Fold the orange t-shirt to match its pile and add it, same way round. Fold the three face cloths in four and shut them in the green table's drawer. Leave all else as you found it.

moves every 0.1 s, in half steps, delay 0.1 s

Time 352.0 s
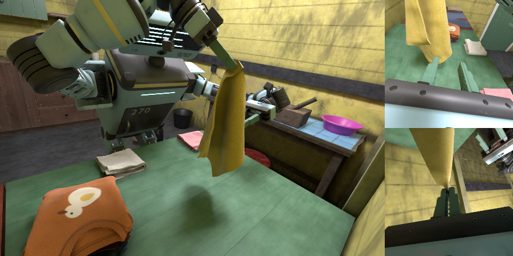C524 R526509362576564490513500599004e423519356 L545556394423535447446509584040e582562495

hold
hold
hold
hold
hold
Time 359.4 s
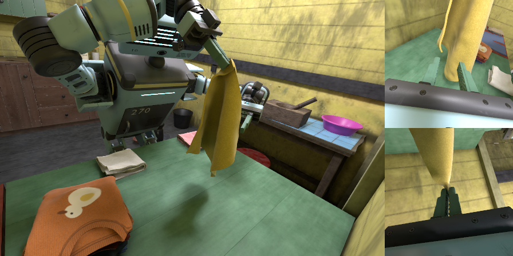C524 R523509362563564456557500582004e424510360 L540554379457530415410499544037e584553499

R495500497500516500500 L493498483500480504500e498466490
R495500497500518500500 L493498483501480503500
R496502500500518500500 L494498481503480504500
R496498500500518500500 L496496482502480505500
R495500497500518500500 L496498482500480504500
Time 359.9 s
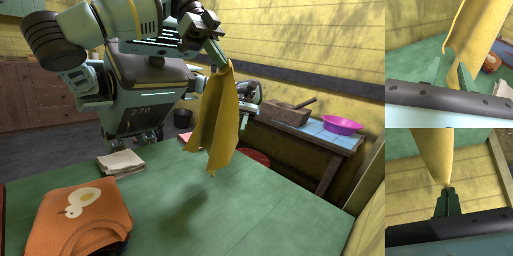C524 R521509361555564446570500571004e427506362 L538553374474530408404495526037e583548494

R496500498500518500500 L496498482501480503500
R496500500500516500500 L496498482501482503500
R496500500500514500500 L496498485500484504500
R497500501500512500500 L496498489501486503500
R498500499500508500500 L497498492501490503500
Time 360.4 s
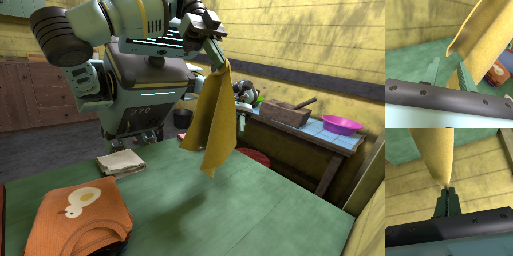C524 R520509361548564440579500562003e429505364 L537553370487530405401492512037e581552488

R498500499500504500500
hold
hold
hold
hold
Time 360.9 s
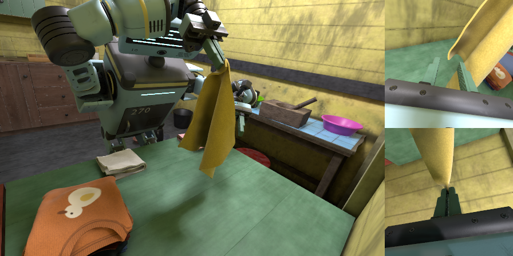C524 R520509361546564438580500560003e430504365 L537553369489530405401491508037e580553486

hold
hold
hold
hold
hold
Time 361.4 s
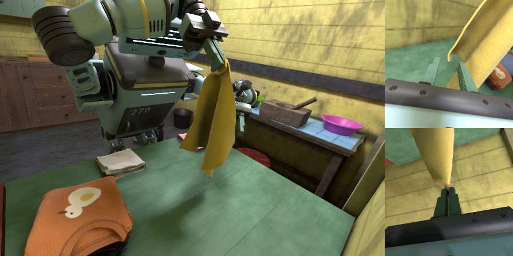C524 R520509361546564438580500560003e430504365 L537553369489530405401491509037e580553486

hold
hold
hold
hold
hold
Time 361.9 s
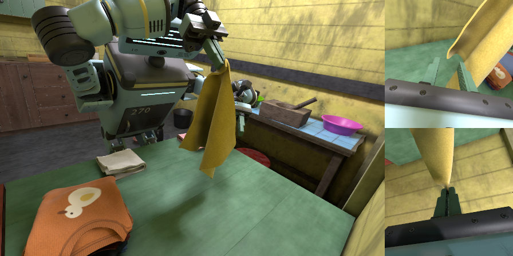C524 R520509361546564438580500560003e430504365 L537553369489530405401491509037e580553486

hold
hold
hold
hold
hold
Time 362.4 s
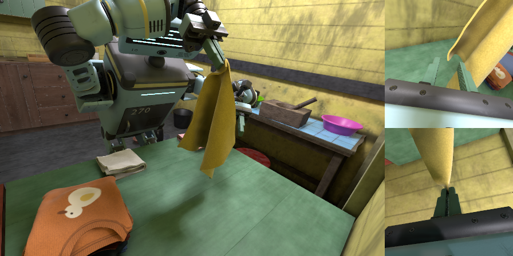C524 R520509361546564438580500560003e430504365 L537553369489530405401491509037e580553486

hold
hold
hold
hold
hold
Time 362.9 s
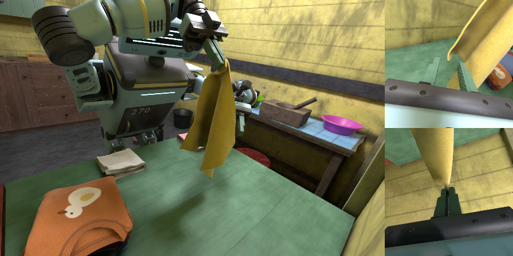C524 R520509361546564438580500560003e430504365 L537553369489530405401491509037e580553486

hold
hold
hold
hold
hold
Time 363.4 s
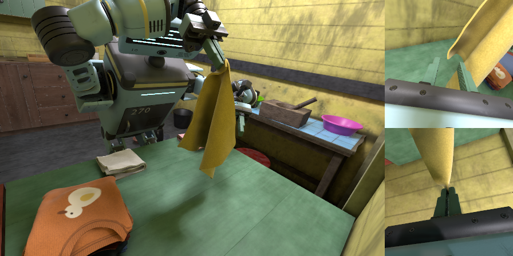C524 R520509361546564438580500560003e430504365 L537553369489530405401491509037e580553486

hold
hold
hold
hold
hold
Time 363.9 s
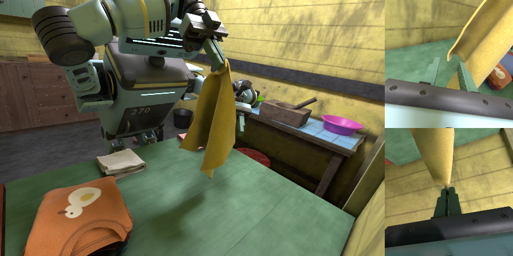C524 R520509361546564438580500560003e430504365 L537553369489530405401491509037e580553486

hold
hold
hold
hold
hold
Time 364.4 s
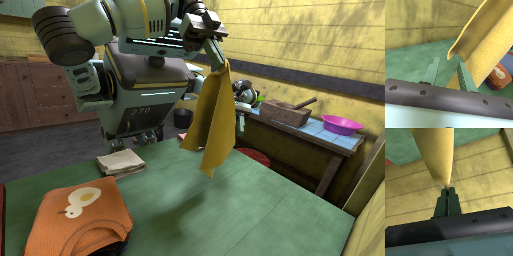C524 R520509361546564438580500560003e430504365 L537553369489530405401491509037e580553486

hold
hold
hold
L501502498500504500500
L501504494499508502497
L504504488498512504500
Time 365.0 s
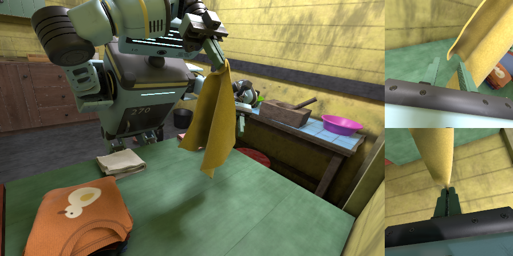C524 R520509361546564438580500560003e430504365 L537553369487530405401491511036e580553486

L504506484500516504500
L503508481499520506500
L501508480499522506497
L499508479499522506500
L499506479498522508500
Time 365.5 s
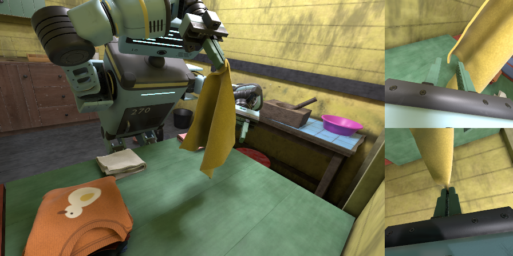C524 R520509361546564438580500560003e430504365 L538555364470528409405486527031e580550486

L497506479499518506500
L496508478498510504497
L491508478
L489506477500502500500
L488506476
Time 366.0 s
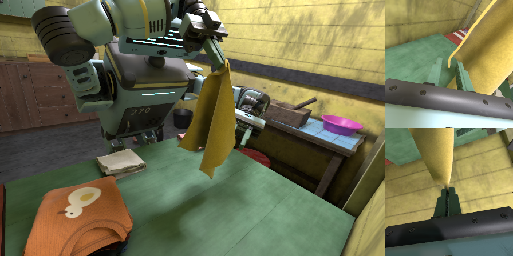C524 R520509361546564438580500560003e430504365 L536557358459526412409483537028e578552480

L488508479
L490504484e494492486
L494502490500500500497
L496500496
hold
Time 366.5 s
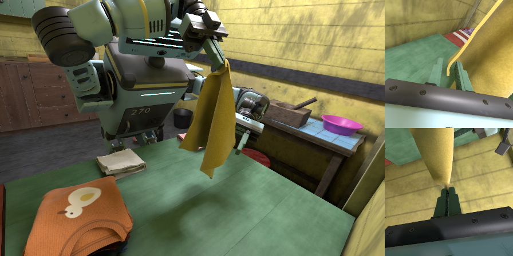C524 R520509361546564438580500560003e430504365 L534558353459526413409483538025e576552475

hold
L500500500500498500492
hold
L500500500
hold
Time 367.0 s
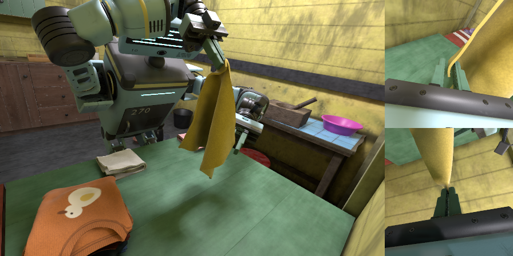C524 R520509361546564438580500560003e430504365 L534558353459526412409483537017e576552475

L500500500500500500492
hold
hold
hold
L500500500500502500495
hold
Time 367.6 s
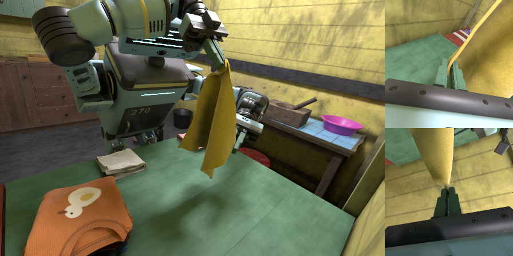C524 R520509361546564438580500560003e430504365 L534558353459526412409483537003e576552475

L500500500500500500500
L500500500
hold
hold
hold
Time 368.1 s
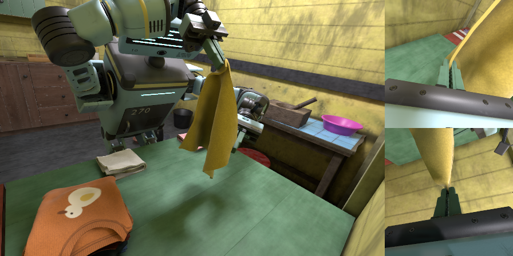C524 R520509361546564438580500560003e430504365 L534558353459526413409483538003e576552475

hold
hold
hold
hold
hold
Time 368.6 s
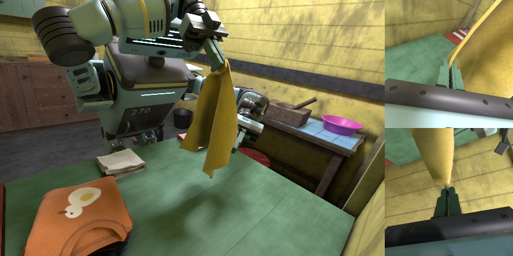C524 R520509361546564438580500560003e430504365 L534558353459526413409483538003e576552475

hold
L501500503501500498500
R502502501502500501500 L504500506504502497500
R501502503504498502500 L505498512507504495500
R503504504 L508498515509504491500
R502504505504498500500 L512496520510506489500
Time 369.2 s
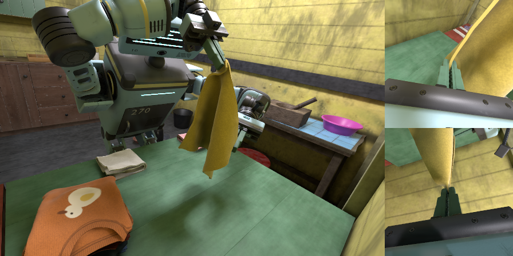C524 R520509361546565440580499561003e430504365 L535558355459532415409485539003e576550476

R503506508504498500500 L514496525511506487500
R504508506504498500500 L519496530512506486500
R504510509506496501500 L518496531514508485500
R504510509506496501500e498500499 L520494532514508485500
R504510509506498501500 L523494534513506487500
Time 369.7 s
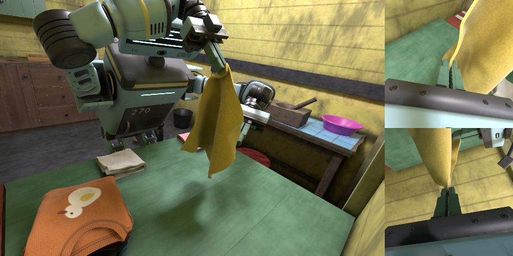C524 R521512364548568445578497563003e431505364 L540557363458547422410492543003e578546480

R505510512506498501500 L522492536514508485500
R507512513506496501500 L523492538515508483500
R507512513506496501500 L529490541518508482500e504466515
R505514516506496501500 L531492545518510482500e503462517
R507516517506496501500 L534490548519510480500e502466519
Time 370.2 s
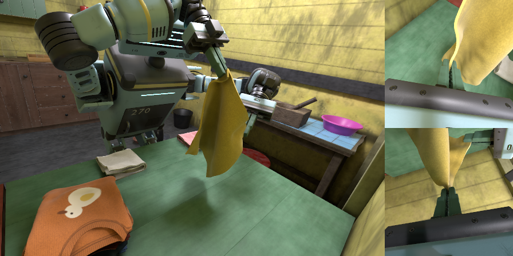C524 R523515367549572450576494565003e432507364 L547555374461564433413498549003e579538485

R509516518506496501500 L537488552519510480500
R511520519506496501500 L535488551519510480500
R512518521507496499500 L535488551519510480500
R512518521507496499500 L533486550519510480500
R510518521506496501500 L531486549519510480500
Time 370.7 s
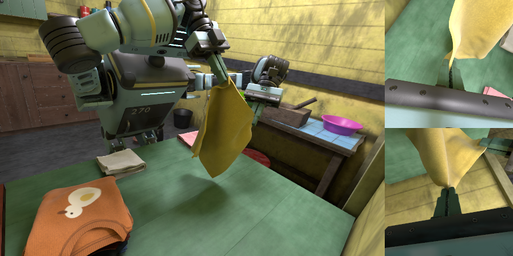C524 R526520372550575457573490568003e435509364 L557551388469581449418505557003e580531489

R511518519506496501500 L527486545518508482500
R511518519506496501500 L526486542517508484500e495470511
R512520520506496501500 L525486539517508484500
R514518521508494502500 L524486541515508483500
R514518521509494500500 L522484540515508483500
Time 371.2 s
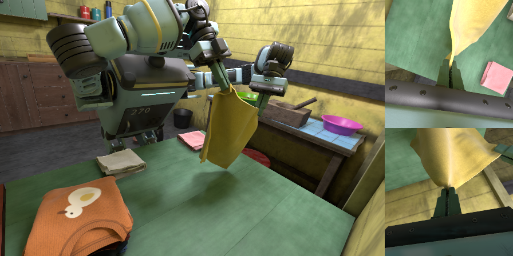C524 R529524377551578462571488570003e437511364 L564547399479591463423507563003e579525491

R514520521507496499500 L521486538514506485500
R512520520506496501500 L521486535514508485500
R512518520506496501500 L521486535514508485500
R513516518506496501500 L520488532513506487500
R514514516504496500500 L520490528513506488500
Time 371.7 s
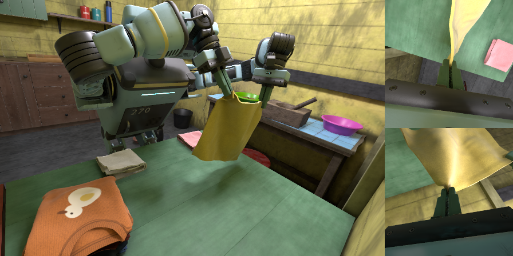C524 R532530383551580469568484571003e441514364 L569543409490597477429509569003e578520493

R514514516504498500500 L520492528510504489500e496484507
R514514516504498500500 L518492527506504492500e499488515
R512514517 L518492527505504494500e500490513
R512512515503498499500 L517492524508504493500
R513512513504498500500 L516492521508504493500
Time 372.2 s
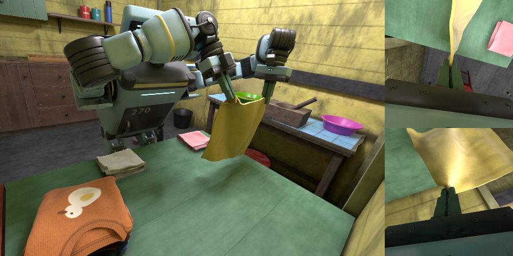C524 R536533387552581473567482572003e445516365 L575541417497599485432509573003e577517496

R512510513504498500500 L515494519505504494500
R510508512 L514496516505502494500
R508506511502498501500 L512496513504502496500
R505506507502498501500 L507496508504502497500
R504504504 L504498504502502496500
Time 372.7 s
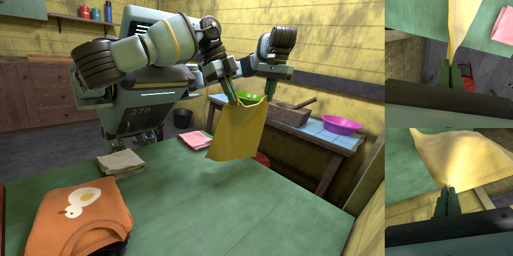C524 R539536390551582476566480573003e448517366 L578540421502600490434509575003e577515497

hold
L501500503
R500500500
L500500500
hold
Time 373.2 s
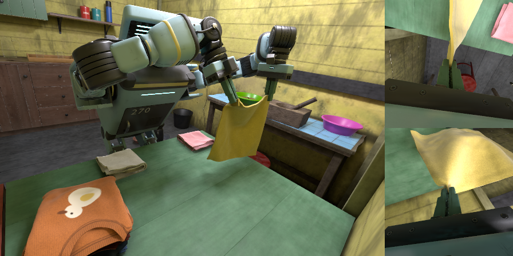C524 R539536391552582476565480573003e448517367 L579539422503600491435509575003e577515497

hold
hold
hold
hold
hold
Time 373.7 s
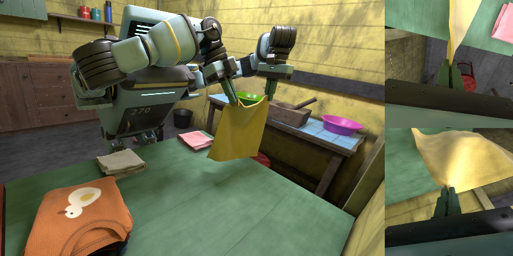C524 R539536391552582476565480573003e448517367 L579539422503600491435509575003e577515497

hold
hold
hold
hold
hold
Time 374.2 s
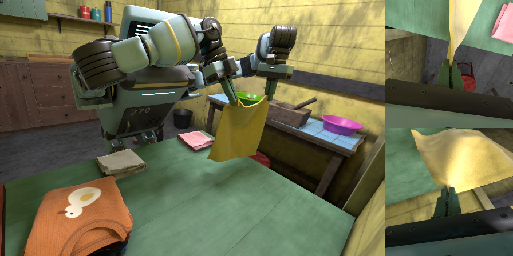C524 R539536391552582476565480573003e448517367 L579539422503600491435509575003e577515497

hold
hold
hold
hold
hold
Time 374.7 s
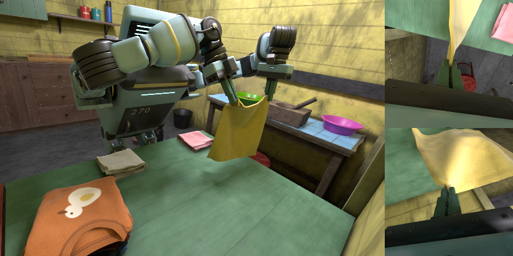C524 R539536391552582476565480573003e448517367 L579539422503600491435509575003e577515497

hold
hold
hold
hold
hold
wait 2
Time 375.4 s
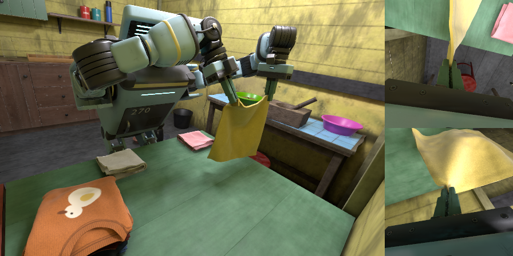C524 R539536391552582476565480573003e448517367 L579539422503600491435509575003e577515497

hold
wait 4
R507502495499498497500e497494501 L504500496
R513504487497498496500e498500499 L509502491502500501500
R521504479496500496500e503506499 L515504488
R529508474493500492500 L519504485
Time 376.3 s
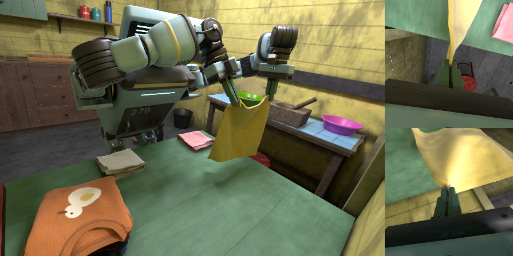C524 R541537389553581475565480574003e448517367 L580540420503600492435508575003e576515495

R532510471489500490500 L521506481502500501500
R534512468490500488500 L521506479
R530510471488500487500 L521508481503500499500
R526512475487500489500 L519508485503500499500
R517512484487498489500 L513508491502500501500
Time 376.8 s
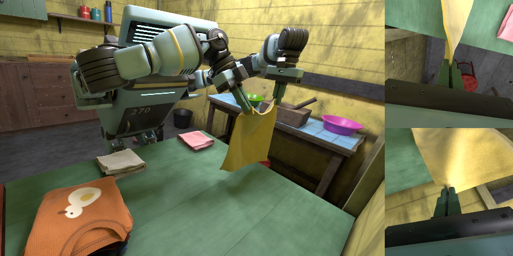C524 R550540381560573467563482575003e450521366 L586541416503600494435506575003e575516489

R509512491489498490500 L508508497502500501500
R504512497495500493500 L502508501
R498514504 L499510502
R496516504 L499512506
R495516506 L498512508
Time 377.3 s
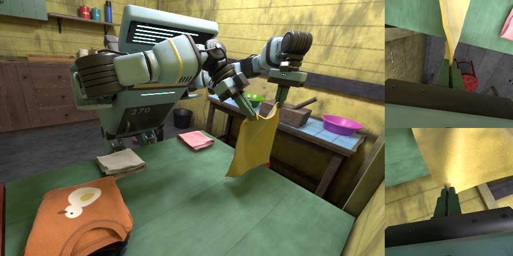C524 R551543379564567463562483577003e449523365 L587544415502600495435505575003e575517489

R494514508 L496510509
R493512510 L496512509
R493512510501500503500 L495512511
R493512510503500504500 L494510513e504500518
R488512514504500504500 L491510513
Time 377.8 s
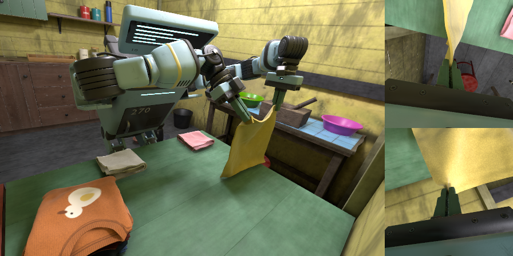C524 R550547381564568463562483576003e449524364 L586547418502600495434505575003e577519492

R484510519506500505500e496492500 L487510513498502499500
R481508520507500508500e497492501 L485510517
R480506521507500508500e499494502 L484508519498500499500
R478508525505500507500e500500500 L484510519
R476510526505500507500 L483512521498500499500
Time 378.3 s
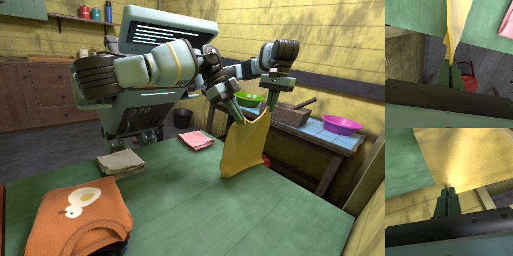C524 R545549386559573467564482575003e448523364 L583550422503600494435507576003e579520498

R477512524509500509500 L482512522499500497500
R478514527511500510500 L480516521499500497500
R478516527509500509500 L479518523496500498500
R475520528509500509500 L478520525496500498500
R474522529511500510500 L478522527
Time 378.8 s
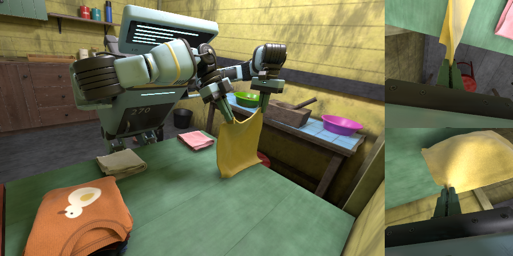C524 R539553394553580472565482574003e449524364 L577554428505600491435510575003e581522506

R474524529513502511500 L478524527498502499500
R474526529513500511500 L478526527496502498500
R474526529510500512500e500504500 L478528527497500496500e504508533
R474526529508500511500 L478528527e501504530
R474528529508502511500 L478528527
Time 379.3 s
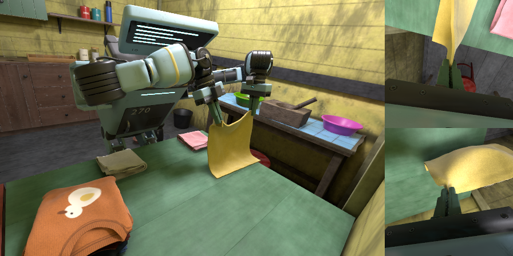C524 R532560402545587481567481571003e449526363 L571561435507599489435513575003e582526514

R475532528510502512500 L478532525
R478532527510500512500 L478534525
R478534527508502511500 L478534525
R478534527506502510500 L479534523
R479532523506500510500 L483532521
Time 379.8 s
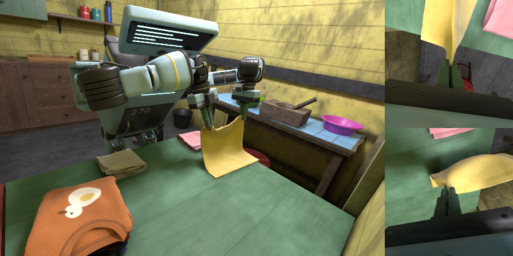C524 R525568409535593487570483569003e451530364 L565569442508599489435513575003e583529521

R484526519506500510500 L487528518
R489520513505502507500 L489520513
R491514509 L491514509
R495508506 L496508504
R499502502
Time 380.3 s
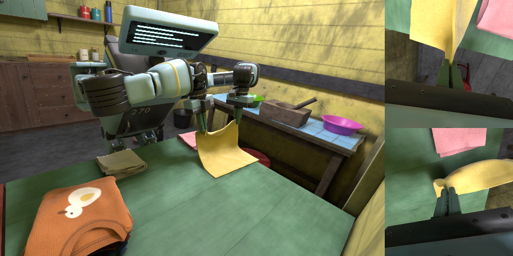C524 R521575414529595491572485568003e452533364 L561576447507599489435513575003e583532524

hold
hold
hold
R501498498502500501500
R502500496 L503500499502500501500
R503502495502502501500 L504500496504500502500
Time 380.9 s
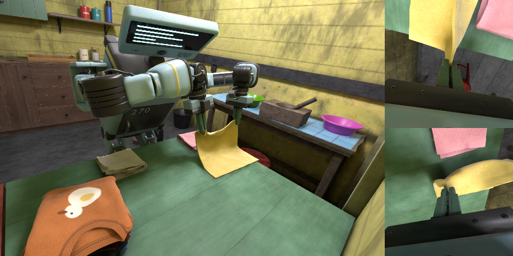C524 R521575414529595492572484568003e452534364 L561576447507599489435513575003e583532524

R505502494502502501500 L505502494505502503500
R507502490503502504500 L505504489506502505500
R508504488503504504500 L508506488508502506500
R509504487504504502500 L511506487511502505500
R510506485504502502500 L510506485511502505500
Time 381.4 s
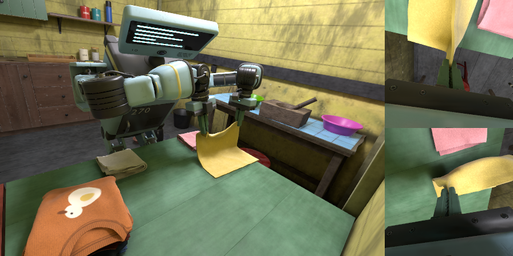C524 R523576412526596493574485566003e452534364 L563577444503600495436505577003e584532521

R511506483503502504500 L510508485510504507500
R513508482504504504500 L513512484511504510500
R516512481504504504500 L516514481513502511500e499496466
R515514479504504504500 L516514477513502509500
R516516477504504504500 L517516475513504509500
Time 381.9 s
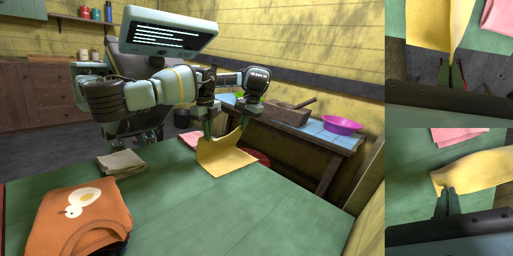C524 R526578407522597496576485563003e453537363 L567580439495600507438492578003e584533512

R517520475504504504500e505504503 L519520476513504511500
R517522475504504506500e505506503 L519522476513502511500
R516520477504502506500 L519522476513502511500
R516526477505502507500 L517524475514504512500
R519530476504504506500 L517526475517504511500
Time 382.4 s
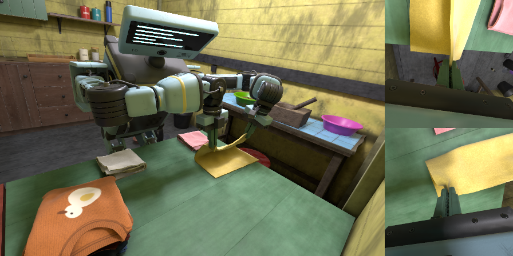C524 R531584400517599500578487561003e454540364 L572586433485597519442475578003e583535500

R517532475504504506500 L519530476517502511500
R517530475504502504500 L519530476514502512500
R515530479504502504500 L516528477514502512500
R513528482502502505500 L513524479513502509500
R513526484502502505500 L512524481511500505500e481500457
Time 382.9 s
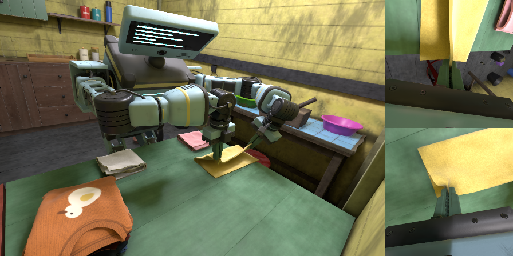C524 R535592394511599503580489558003e456545365 L577594426475591534447458574003e580540485

R510524485 L512522486505500503500e486494466
R509522487502502501500 L512518486504500502500e487500473
R508520488501500503500 L509518487505500503500
R507516490501500503500 L507514490
R505514494 L505512494503500504500
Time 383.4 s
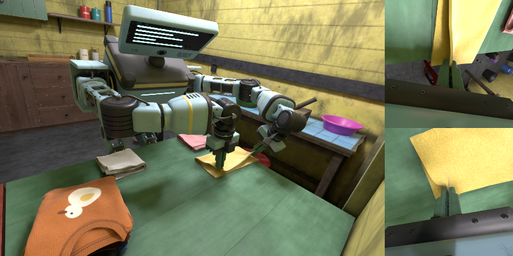C524 R538598390508600505581491558003e459548367 L580599422472588539449452571003e575541475

R504510497 L504508496
R501506498 L502506496502500501500
R501502498501500503500
L500500500
hold
